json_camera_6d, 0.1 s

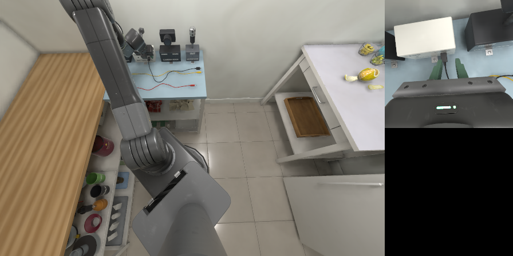R -304 -501 898, 1 -15 99, 100 2 0, 32. Base. Camera 720, 0 -38 -93
{"arm": {"position": [-0.304, -0.501, 0.898], "rotation": [0.020, -0.989, -0.145, 1.000, 0.021, -0.003], "gripper": 0.032}, "base": [0.000, 0.000, 0.000]}

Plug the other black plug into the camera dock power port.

{"arm": {"position": [-0.269, -0.495, 0.894], "rotation": [0.146, -0.978, -0.147, 0.986, 0.157, -0.059], "gripper": 0.032}, "base": [0.000, 0.000, 0.000]}
